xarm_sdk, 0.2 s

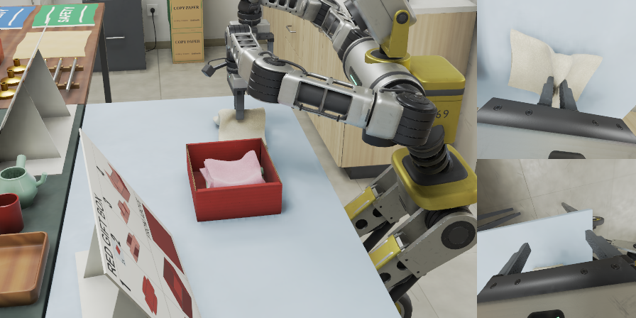R 327 -399 113, -1 0 -100, -99 -10 1, 108. L 375 -159 57, 0 0 -100, 11 -99 0, 13. Base. Camera 467 1355 739, -5 -88 -48, -100 6 -1
right.set_servo_cartesian([327.4, -399.3, 113.0, 179.5, -0.1, -84.1])
right.set_gripper_position(833)
left.set_servo_cartesian([374.5, -159.3, 57.0, -179.9, -0.1, 6.1])
left.set_gripper_position(103)
base.move(0.0, 0.0, 0.0)

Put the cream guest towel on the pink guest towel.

right.set_servo_cartesian([327.4, -399.3, 112.8, 179.6, -0.1, -84.1])
left.set_servo_cartesian([375.1, -158.7, 81.1, -179.8, -0.1, 6.0])
left.set_gripper_position(69)
base.move(0.0, 0.1, 0.0)
